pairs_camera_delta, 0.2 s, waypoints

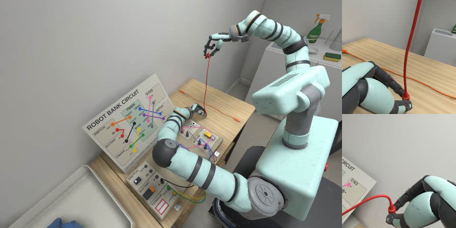R 167 -271 700, -39 71 58, -86 -52 5, 1, tips 12 29 105, 13 50 105, 5 37 55. L 194 -9 886, 85 35 40, 2 72 -69, 1, tips 13 -29 104, 14 -48 105, 5 -37 56. Base. Camera 1568, -9 -64 -77

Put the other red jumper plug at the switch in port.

R: position x=-6 y=+8 z=-4 rotation rx=-1.2 ry=-0.1 rz=-0.8 grip=-1 thumb thumb_x=+0 thumb_y=+6 thumb_z=-1 index index_x=+0 index_y=-5 index_z=-1 middle middle_x=+0 middle_y=+0 middle_z=+0 | L: position x=-4 y=-7 z=-14 rotation rx=+0.1 ry=-0.7 rz=-0.1 grip=-1 thumb thumb_x=+1 thumb_y=-12 thumb_z=-4 index index_x=+2 index_y=+11 index_z=-4 middle middle_x=+0 middle_y=+0 middle_z=-2 | base forward=+0 left=+0 turn_left=+0.0
